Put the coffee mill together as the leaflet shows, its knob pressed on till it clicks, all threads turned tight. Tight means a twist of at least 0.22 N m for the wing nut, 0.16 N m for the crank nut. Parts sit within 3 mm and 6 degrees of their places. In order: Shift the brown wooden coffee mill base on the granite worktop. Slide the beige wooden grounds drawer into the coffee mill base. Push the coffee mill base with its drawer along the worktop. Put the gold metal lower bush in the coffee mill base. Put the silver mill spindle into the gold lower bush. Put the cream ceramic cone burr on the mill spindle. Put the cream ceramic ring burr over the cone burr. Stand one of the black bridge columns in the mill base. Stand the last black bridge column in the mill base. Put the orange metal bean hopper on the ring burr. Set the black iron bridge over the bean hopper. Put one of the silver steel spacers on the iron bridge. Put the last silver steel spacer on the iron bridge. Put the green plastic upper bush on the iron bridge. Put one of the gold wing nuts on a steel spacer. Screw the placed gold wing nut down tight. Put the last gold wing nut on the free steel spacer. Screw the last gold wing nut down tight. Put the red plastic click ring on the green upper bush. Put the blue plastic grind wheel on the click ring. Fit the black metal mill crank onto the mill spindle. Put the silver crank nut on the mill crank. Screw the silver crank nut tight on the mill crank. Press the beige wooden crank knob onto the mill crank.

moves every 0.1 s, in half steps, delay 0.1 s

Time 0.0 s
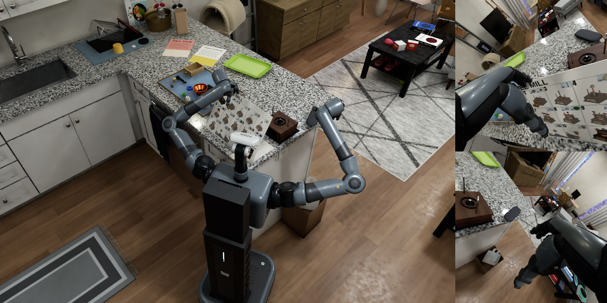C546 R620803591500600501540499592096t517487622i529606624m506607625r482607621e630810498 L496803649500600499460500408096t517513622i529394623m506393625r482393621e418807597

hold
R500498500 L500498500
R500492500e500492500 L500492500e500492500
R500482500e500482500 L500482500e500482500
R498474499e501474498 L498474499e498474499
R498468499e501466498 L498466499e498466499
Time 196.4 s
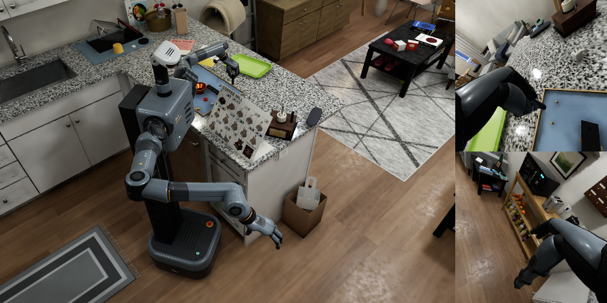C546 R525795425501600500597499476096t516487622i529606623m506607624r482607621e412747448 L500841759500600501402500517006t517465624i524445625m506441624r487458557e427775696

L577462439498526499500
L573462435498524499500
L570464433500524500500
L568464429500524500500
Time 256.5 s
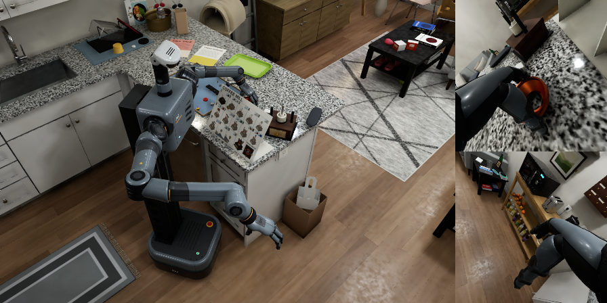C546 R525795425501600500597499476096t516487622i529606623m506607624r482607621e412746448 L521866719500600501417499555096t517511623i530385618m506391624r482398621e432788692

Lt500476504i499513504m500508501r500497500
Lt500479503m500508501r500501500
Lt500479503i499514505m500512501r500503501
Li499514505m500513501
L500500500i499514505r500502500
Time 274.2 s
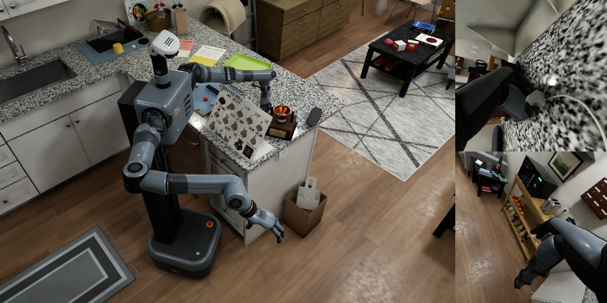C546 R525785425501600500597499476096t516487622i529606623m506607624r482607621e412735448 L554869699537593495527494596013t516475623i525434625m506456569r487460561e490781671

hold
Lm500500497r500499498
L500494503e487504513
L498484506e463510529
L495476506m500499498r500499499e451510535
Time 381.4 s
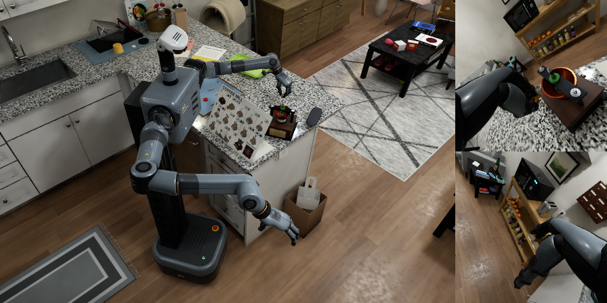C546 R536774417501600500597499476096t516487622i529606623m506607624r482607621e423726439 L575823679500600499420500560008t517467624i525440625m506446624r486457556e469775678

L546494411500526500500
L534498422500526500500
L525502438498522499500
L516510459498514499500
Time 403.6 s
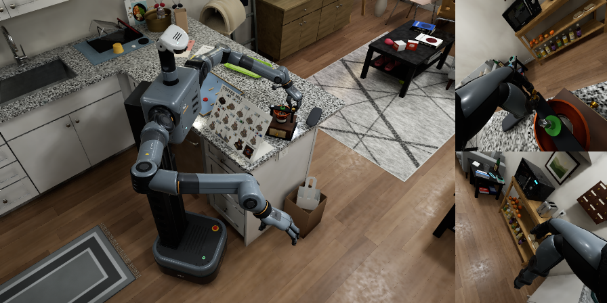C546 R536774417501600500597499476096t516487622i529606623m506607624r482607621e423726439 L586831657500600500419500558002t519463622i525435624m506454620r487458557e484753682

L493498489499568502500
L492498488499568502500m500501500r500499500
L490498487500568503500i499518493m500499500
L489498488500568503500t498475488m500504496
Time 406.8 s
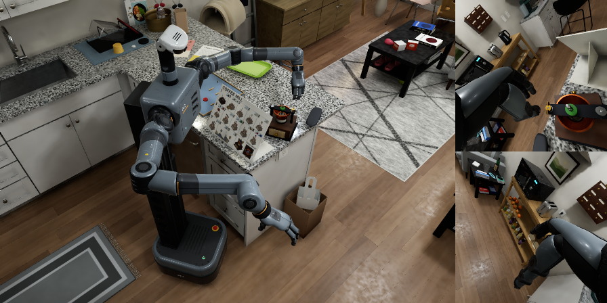C546 R536774417501600500597499476096t516487622i529606623m506607624r482607621e423726439 L585803656500600500487500599027t517475623i525432625m506431625r487460567e499751673

L500412500
L500430500
L500458500
L499486502
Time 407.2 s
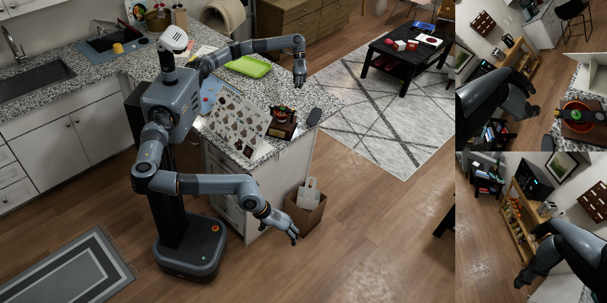C546 R536775417501600500597499476096t516487622i529606623m506607624r482607621e423726439 L585785656500600500487500599027t517475623i525431624m506431625r487460567e499744675

hold
hold
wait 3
L501500498
L503498497501498498500
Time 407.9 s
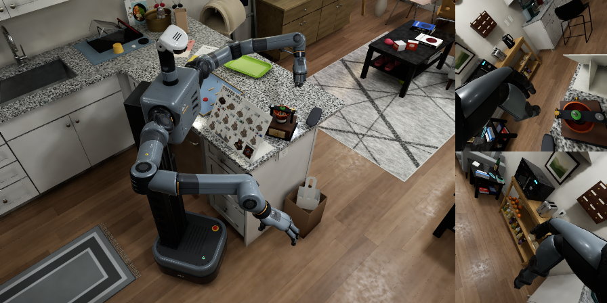C546 R536775417501600500597499476096t516487622i529606623m506607624r482607621e423726439 L585785656500600500487500599027t517475623i525431624m506431625r487460567e499744675

L505498497503496500500
L508496496506496499500e504508495
L509496495507494501500e503516493
L511494493508490499500e504514495
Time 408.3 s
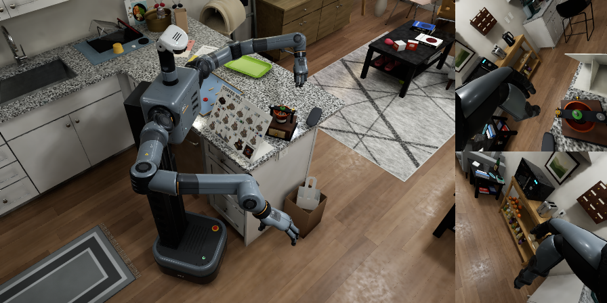C546 R536775417501600500597499476096t516487622i529606623m506607624r482607621e423726439 L587784655500600502485498599027t517475623i525431624m506431625r487460567e499745674

L515490491508488499500e506514492
L516486493510486498500e510516490
L518484494511484496500e510524488
L519482495512478494500e510526488
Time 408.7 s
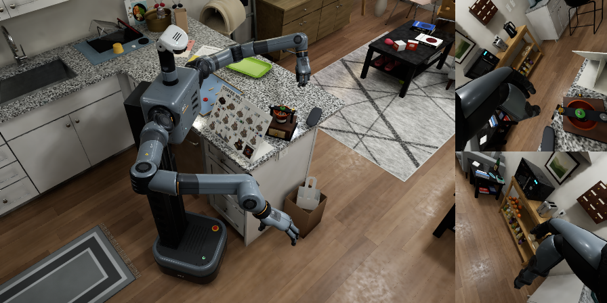C546 R536775417501600500597499476096t516487622i529606623m506607624r482607621e423726439 L590782654500600509476492597027t517475623i525431624m506431625r487460567e501748672

L524476496511474493500e509524486
L524470499509470492500e508526483
L522466502509466489500e509530482
L522462508507460488500e509532479
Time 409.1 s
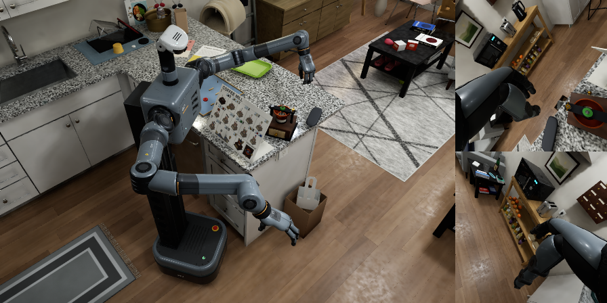C546 R536775417501600500597499476096t516487622i529606623m506607624r482607621e423726439 L595777653502599517457486589027t517475623i525431624m506431625r487460567e503754669

L520456514506454487500e510532478
L516452521503450484500e509534476
L512450530497444482500e507536472
L505448538494440479500e507538469
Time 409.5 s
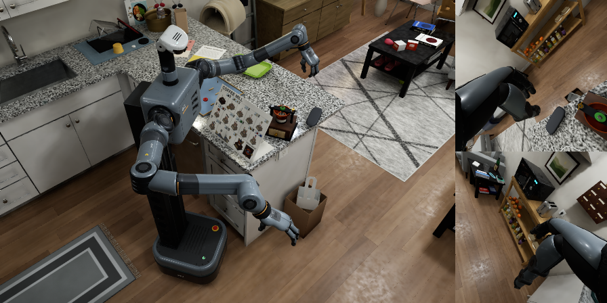C546 R536775417501600500597499476096t516487622i529606623m506607624r482607621e423726439 L600767656506597522428489569027t517475623i526431624m506431625r487460567e505761664

L495448547491434480500e505538468
L483452559486428479500e506538467
L475454570480422476500e503538464
L460462578478418477500e502536463
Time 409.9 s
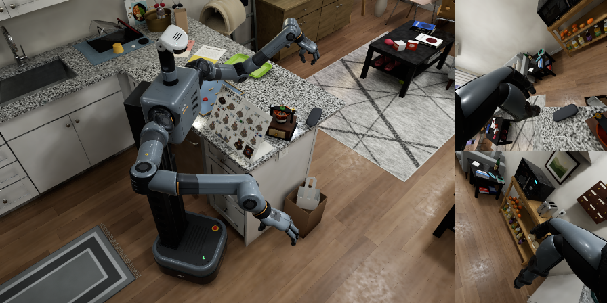C546 R536775417501600500597499476096t516487622i529606623m506607624r482607621e423726439 L599756667512598518403507525027t517475623i525431624m506431625r487460567e506769657

L444472588475414477500e501536460
L426484597470408476500e500538459
L407496602470404476500e497534459
L383504606472402477500e496530461
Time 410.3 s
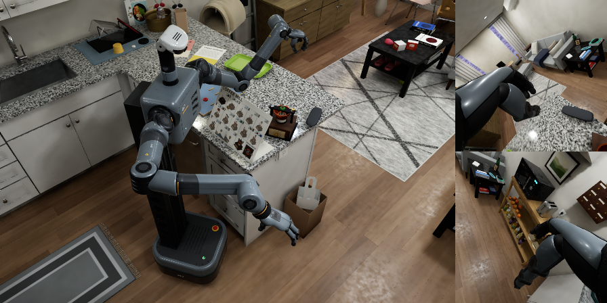C546 R536775417501600500597499476096t516487622i529606623m506607624r482607621e423726439 L587749686522597507413523458027t517475623i525431624m506431625r487460567e507777648

L354508611474400479500e496524466
L320502614478400482500e502512476
L282486614489410491500e513488493
L262466603498434506500e529456518
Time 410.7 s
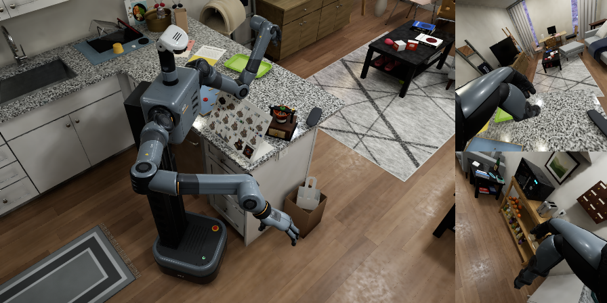C546 R536775417501600500597499476096t516487622i529606623m506607624r482607621e423726439 L556749711534593509471520406027t517475623i526431624m506431625r487460567e506782641

L285456575499468517500e535430539
L326460550501494521500e530420545
L358470532501510521500e523422542
L377482522502518520500e514424540
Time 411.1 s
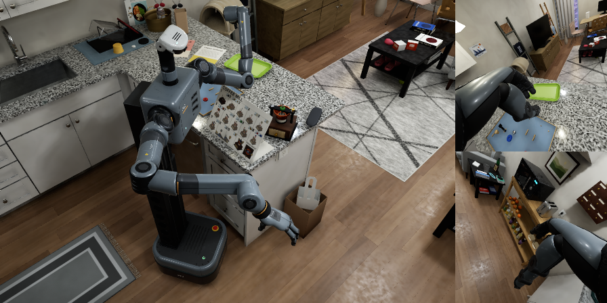C546 R536774417501600500597499476096t516487622i529606623m506607624r482607621e423726439 L509742729524596517499518402027t517475623i525431624m506431625r487460567e513770647

L387492516502520517500e507428539
L393506511500522516500e505428535
L400518506500524513500e498430534
L409526501498524512500e492436532
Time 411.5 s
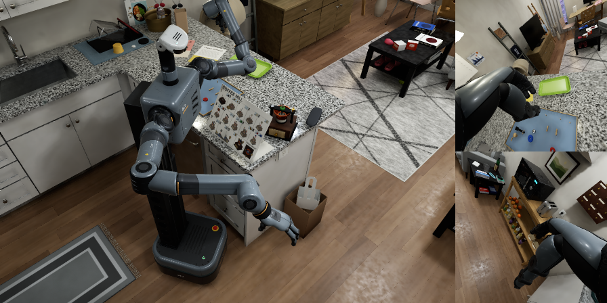C546 R536775417501600500597499476096t516487622i529606623m506607624r482607621e423726439 L483740732514598514483516403027t517475623i526431624m506431625r487460567e515753655

L418534496500522510500e491442527
L427540492501522508500e488442524
L436544490501524506500e480450528
L446546487501524506500e480454525
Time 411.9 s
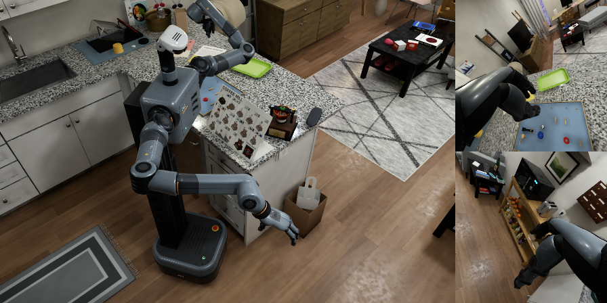C546 R536775417501600500597499476096t516487622i529606623m506607624r482607621e423726439 L464748732509599512465514407027t517475623i526431624m506431625r487460567e513739662

L453548485500522503500e480462522
L461548484500522503500e478464521
L469546485502522501500e481468518
L476544486503520500500e478474518
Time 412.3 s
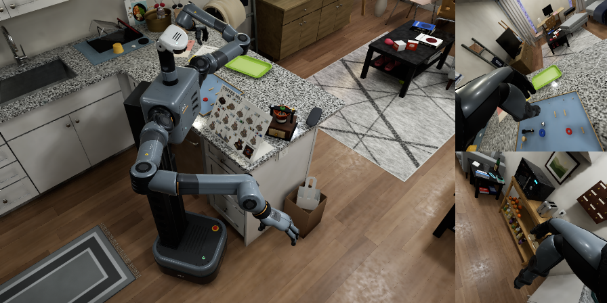C546 R536775417501600500597499476096t516487622i529606623m506607624r482607621e423726439 L453759728509599510449513415027t517475623i526431624m506431625r487460567e508730667

L481540485503516500500e482476513
L486536486503514500500e483480512
L490532487503514500500e483486512
L492528488503512500500e484488510
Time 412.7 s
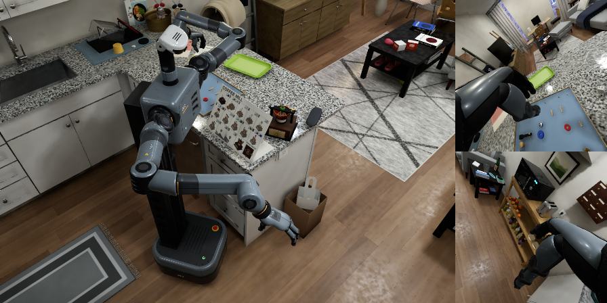C546 R536774417501600500597499476096t516487622i529606623m506607624r482607621e423726439 L449768725510599511438515423027t517475623i525431624m506431625r487460567e504724670

L493522492503508500500e491486505
L497516495503506500500
L499512494
L498506496500502500500
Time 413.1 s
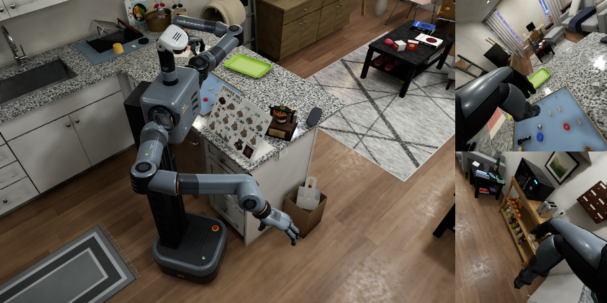C546 R536775417501600500597499476096t516487622i529606623m506607624r482607621e423726439 L447773723512599513433517428027t517475623i525431624m506431625r487460567e501722672

hold
L500500500
hold
hold
L496478502t500506500i501494500m500494500e494486501
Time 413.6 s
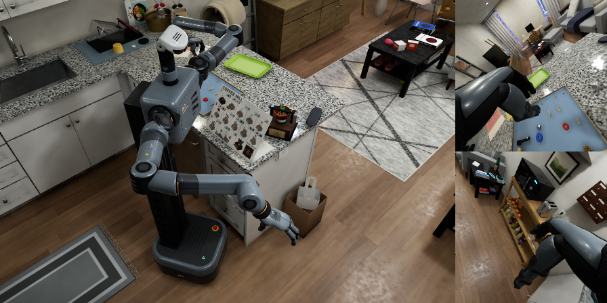C546 R536775417501600500597499476096t516487622i529606623m506607624r482607621e423726439 L447774723512599513432517429027t517475623i525431624m506431625r487460567e501722672

L487462503t500512500i501489500m500489500e486478504
L465482508t500516500i501484500m500484500e468478518
L446516513t500518500i502483500m500483500
L445552514t500514500i501486500m500487500
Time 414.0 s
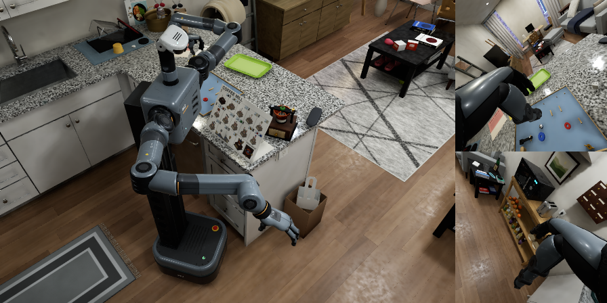C546 R536775417501600500597499476096t516487622i529606623m506607624r482607621e423726439 L444770724512599512432517429048t517485624i527421625m506420625r487460567e498718674

L453580514
L467594509t500504500i500497500
L480598502
L491600498
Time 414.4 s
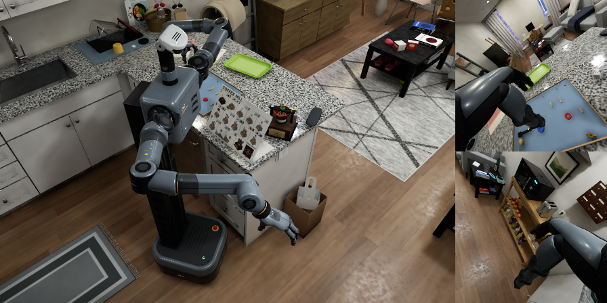C546 R535774417501600500597499476096t516487622i529606623m506607624r482607621e423726439 L433786726512598512432517429075t517499624i528407625m506408625r487460567e484716680

L498600496
L505598494
L511598493
L516598493
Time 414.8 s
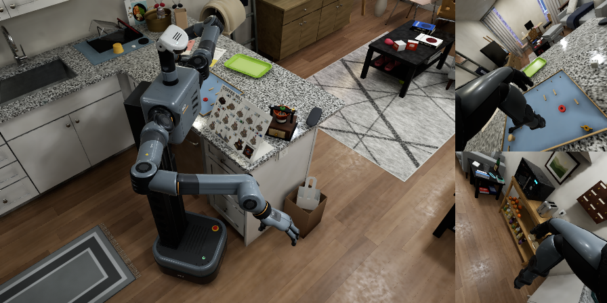C546 R536775417501600500597499476096t516487622i529606623m506607624r482607621e423726439 L432808725512599512432517429076t517500624i528407625m506407625r487460567e472715684

L520598491e447520511
L526596490e457532509
L533594485e457534506
L533590485e461536504
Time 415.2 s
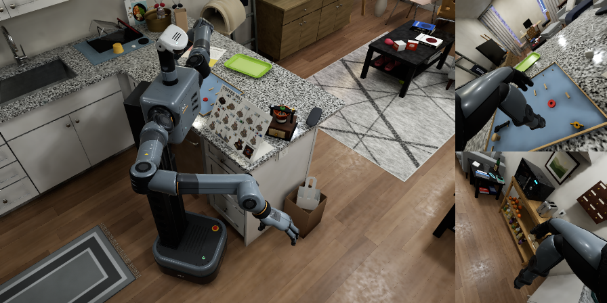C546 R536774417501600500597499476096t516487622i529606623m506607624r482607621e423726439 L437831723512599512432517429076t517500624i528407625m506407625r487460567e459719686

L531586487502498501500e468542502
L530574488
L523558490
L515542494
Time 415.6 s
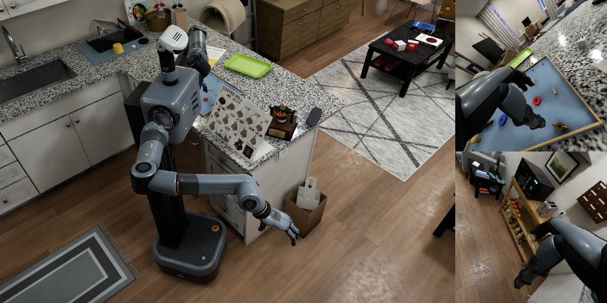C546 R536775417501600500597499476096t516487622i529606623m506607624r482607621e423726439 L443850720512599512432517428076t517500624i528407625m506407625r487460567e451729687

L508528496e501522498
L504512498e503512500
Le503500500
hold
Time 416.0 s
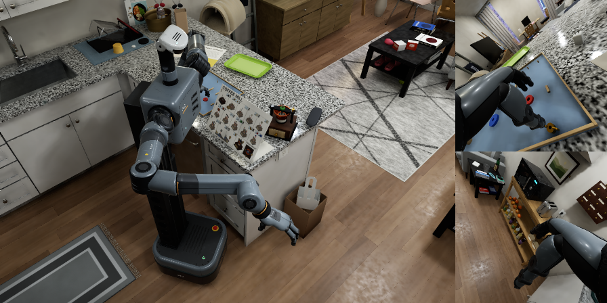C546 R536774417501600500597499476096t516487622i529606623m506607624r482607621e423726439 L446857719512599512432517428076t517500624i528407625m506407625r487460567e449734687

hold
L499520502502500501500
L499538502
L500532500
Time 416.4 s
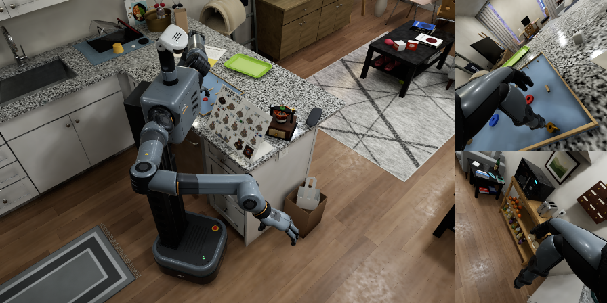C546 R536775417501600500597499476096t516487622i529606623m506607624r482607621e423725439 L446859719511599512432517428076t517500624i528407625m506407625r487460567e449735686

L500516500
L498510499
L500510500e508510499
Le506506499
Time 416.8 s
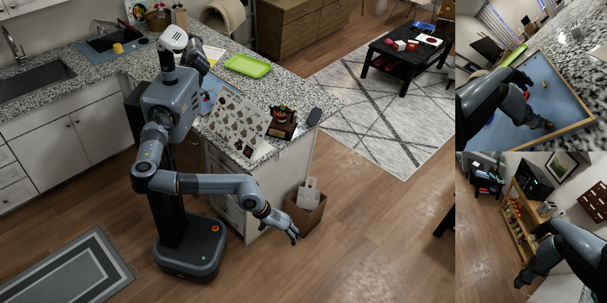C546 R536774417501600500597499476096t516487622i529606623m506607624r482607621e423725439 L446864719511599512432517428076t517500624i528407625m506407625r487460567e446740686

hold
L500504500500500500500
L500504500
hold
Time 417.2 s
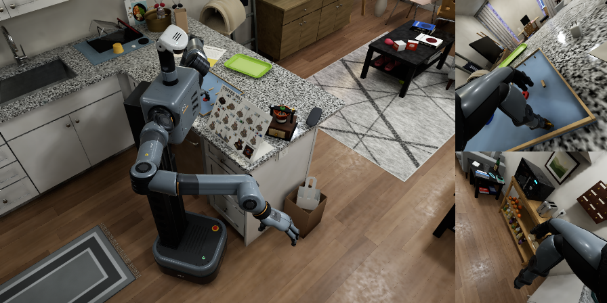C546 R536775416501600500597499476096t516487622i529606623m506607624r482607621e423725439 L446864719510599512432516429076t517499624i528407625m506407625r487460567e447740686

L500508500
L500510500
L502510501
L503510505t500501500
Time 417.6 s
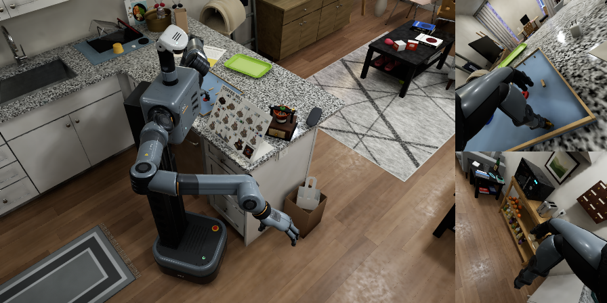C546 R536775416501600500597499476096t516487622i529606623m506607624r482607621e423725439 L445864719510599512432515429075t517499624i528407625m506407625r487460567e447740686

L506508512
L506508518
L506508521
L507508523
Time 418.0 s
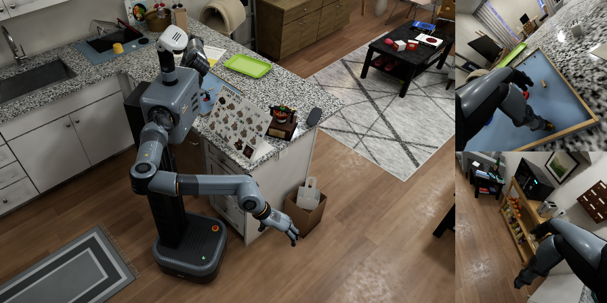C546 R536775416501600500597499476096t516487622i529606623m506607624r482607621e423725439 L446864721510599511432515428080t518503623i528407625m506407625r487460567e447740686

L507510523t498494501
L508510525t497492501
L506510521t498492501
L505510517t497492501
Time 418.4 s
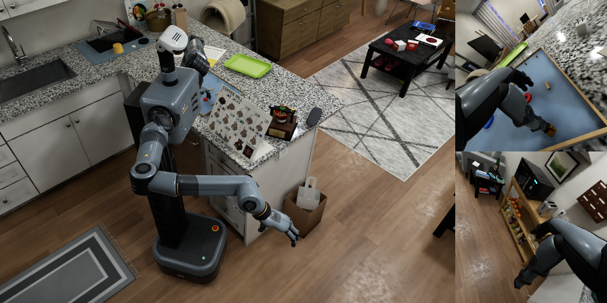C546 R536775416501600501597499476096t516487622i529606623m506607624r482607621e423725439 L447864724509599511432514428080t519504623i528407625m506407625r487460567e448741686

L504510511t497491501
Lt496490501
Lt496489501
Lt497489501
